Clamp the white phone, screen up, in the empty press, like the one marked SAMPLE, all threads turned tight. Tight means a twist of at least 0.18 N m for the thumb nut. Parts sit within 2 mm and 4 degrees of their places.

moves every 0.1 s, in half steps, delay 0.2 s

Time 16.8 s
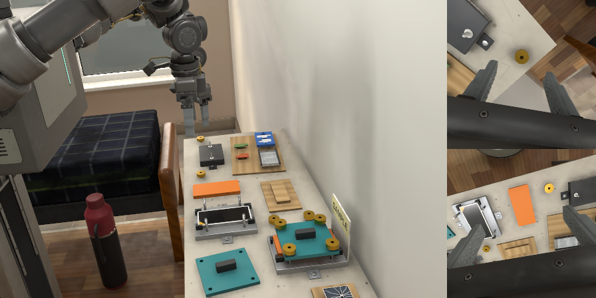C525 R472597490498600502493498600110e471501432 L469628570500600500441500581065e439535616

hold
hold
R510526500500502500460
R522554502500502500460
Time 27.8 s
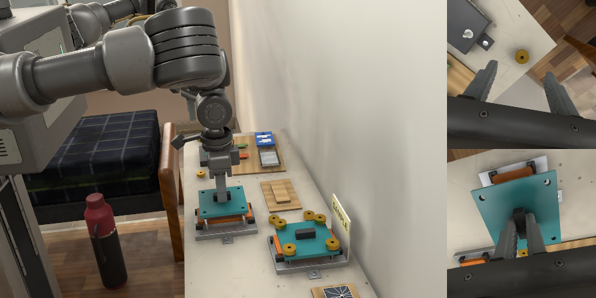C525 R489628454500600499491500600013e484530401 L469628569500600500441500581065e439535616

R500520498
R500520500
R500520500
R500518500
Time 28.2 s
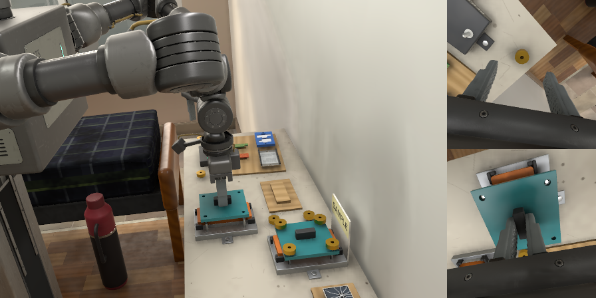C525 R489631454500600499491501600013e484532401 L469628569500600500441500581065e439535616

R500510500
hold
hold
L500500500500500500469
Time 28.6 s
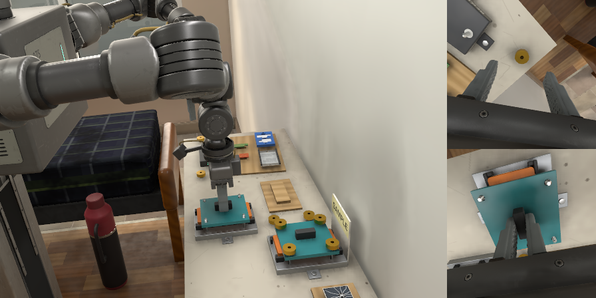C525 R489634454500600500491500600013e484535401 L469628569500600500441500581065e439535616

hold
hold
hold
hold
hold
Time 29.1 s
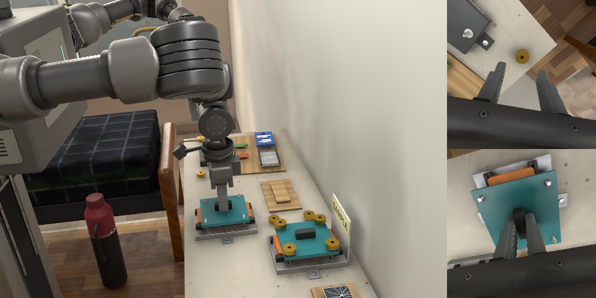C525 R489634454500600499491501600013e484535401 L470628570500600500441500581037e439535616

L498502500
L498520500
L496542499
L496558499
L498560500
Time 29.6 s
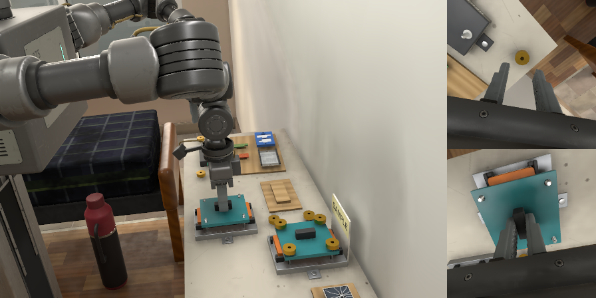C525 R489634454500600500491501600013e484535401 L469632569500600500441500581034e440537615

L500554500
L500540500e509518494
L500522500
L500508500
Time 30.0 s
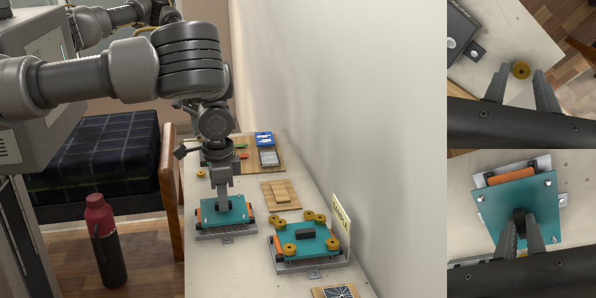C525 R489634454500600499491501600013e484535401 L469642569500600500441500580034e442543615

hold
hold
R500500500500500500521 L500498500500500500466
hold
hold
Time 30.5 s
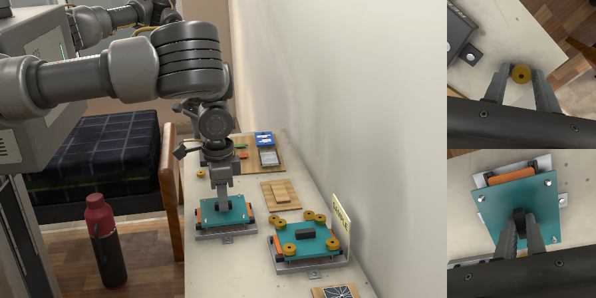C525 R489634454500600499491501600013e484535401 L469644570500600500441500581034e442544614

hold
hold
hold
hold
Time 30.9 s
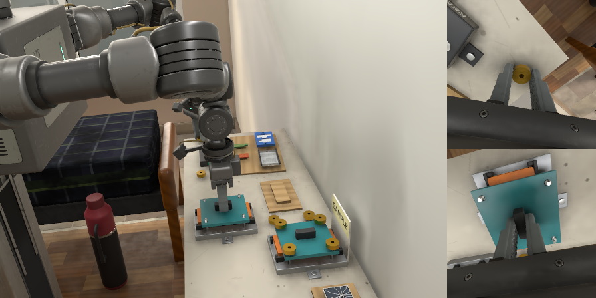C525 R489634454500600499491501600016e484535401 L469644570500600500441500581025e442544614

hold
R498496498 L500494498500496500500
R495474493 L500468498500476500500
R491448482500498500500 L501438494500450500500
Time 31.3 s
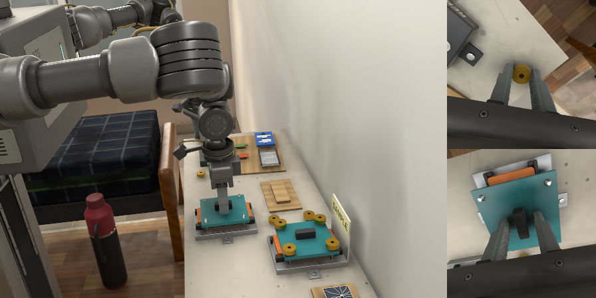C525 R489634454500600499491501600034e484535401 L469644570500600500441500580025e442544614

R476434453502496498500 L504416476500424500500
R459438423502494500500e478448419 L511414449500408500500
R449446401500492500500e471450401 L524440411500410500500
R446450393500492502500e462452397 L536470381502416500500
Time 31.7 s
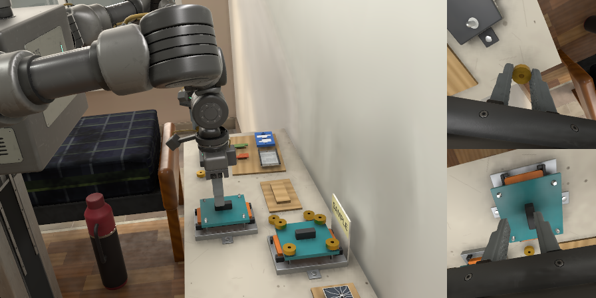C525 R486624448501600500489500599034e483529396 L470632567500600500415500553025e441539615

R448454395500492502500 L539494367500424502500e603486393
R449456401500492502500 L539498365500426500500
R456462419 L537498364498426500500e585488379
R466470439500496500500 L537496364500426500500e577482370
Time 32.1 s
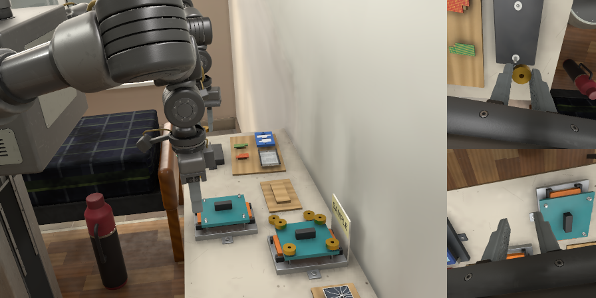C525 R476615429500600501484500599034e476520376 L476626544500600500400500501025e457533600

R482484466 L539498367500426500500e564486369
L540500367500426498500e553500376
L540498367498428498500e543510378
L539498367498428500500e533514374
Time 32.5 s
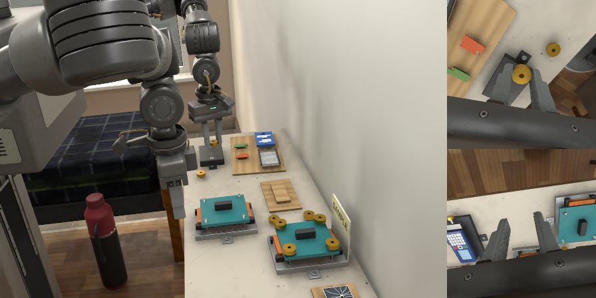C525 R470610418501600501482499598034e468516362 L483625518499600501412500453025e472530574

L537498364498428500500e524506370
L537498366500428500500e514498366
L539496365500428498500e506500367
L537498375500432498500e498512376
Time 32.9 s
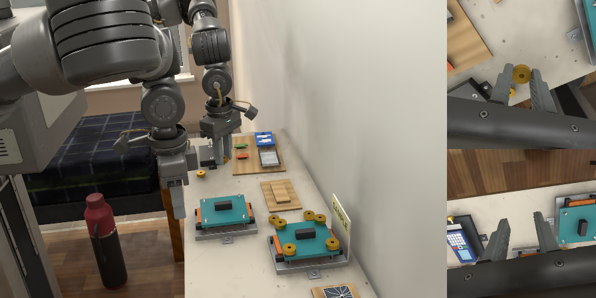C525 R470610418500600500482500598034e468516362 L491625492499600500444500417025e479532549

L530500394498442498500e493516395
L522498423498456498500e490512421
L513498460500476498500e494512456
L504498487500490500500e497508481
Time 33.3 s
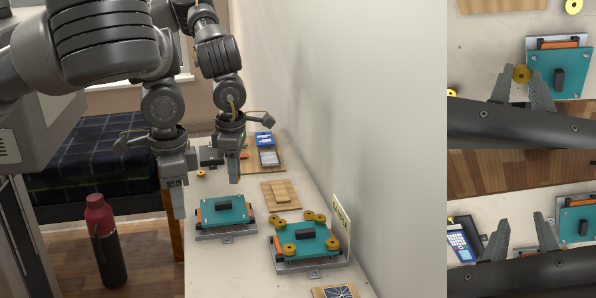C525 R470610418500600501482500598034e468516362 L498625467500600500487500401025e478534521

hold
hold
R500500500
hold
